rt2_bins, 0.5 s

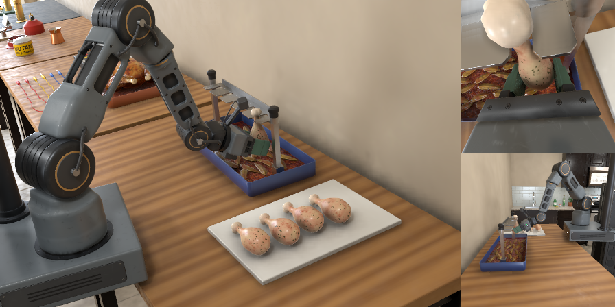R 548 209 100, 89 11 -44, 12 -99 -1, 49. Base. Camera 91 -1060 734, 26 86 -44, 94 -33 -10

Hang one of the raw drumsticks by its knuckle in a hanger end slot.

0 135 129 122 128 128 128 131 128 128 128
